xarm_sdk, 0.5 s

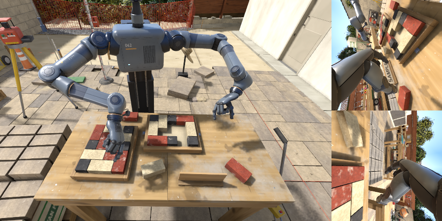R 600 -216 176, 28 -60 -75, 91 42 0, 50, tips 17 1 124, 28 92 125, 6 44 75, -13 41 67. L 528 382 193, 59 -6 -80, 11 99 0, 51, tips 17 0 124, 28 -92 125, 6 -44 75, -13 -40 67. Base. Camera 998 -85 759, -70 20 -68, 24 97 4
right.set_servo_cartesian([600.2, -216.1, 175.8, 179.6, 41.8, 114.7])
right.set_gripper_position(441)
right.move_thumb(17.1, 1.3, 123.7)
right.move_index(27.7, 91.7, 125.2)
right.move_middle(5.6, 43.5, 74.7)
right.move_ring(-13.1, 40.5, 66.6)
left.set_servo_cartesian([527.7, 381.9, 193.0, 179.7, 36.6, 173.5])
left.set_gripper_position(450)
left.move_thumb(16.6, -0.3, 123.7)
left.move_index(27.7, -91.6, 125.1)
left.move_middle(5.6, -43.8, 74.5)
left.move_ring(-13.1, -40.1, 66.6)
base.move(0.0, 0.0, 0.0)

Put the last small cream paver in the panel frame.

right.set_servo_cartesian([611.0, -174.8, 175.8, 178.5, 42.2, 110.6])
right.set_gripper_position(446)
right.move_thumb(17.2, 1.2, 123.7)
right.move_index(27.2, 91.5, 125.2)
right.move_middle(5.6, 43.8, 74.4)
right.move_ring(-13.3, 40.5, 66.7)
left.set_servo_cartesian([528.6, 381.9, 192.4, 179.7, 36.5, 173.5])
left.move_thumb(17.3, 0.1, 123.6)
left.move_index(27.5, -91.4, 125.1)
left.move_middle(5.6, -43.7, 74.5)
left.move_ring(-13.2, -40.0, 66.7)
